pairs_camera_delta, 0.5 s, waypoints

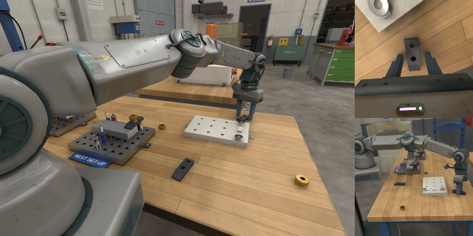R 293 -12 748, 3 90 43, -66 -31 69, 46. Base. Camera 342, -3 -90 -44

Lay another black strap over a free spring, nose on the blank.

position x=+1 y=+4 z=+2 rotation rx=+0.1 ry=+0.0 rz=+0.0 grip=-40 | base forward=+0 left=+0 turn_left=+0.0
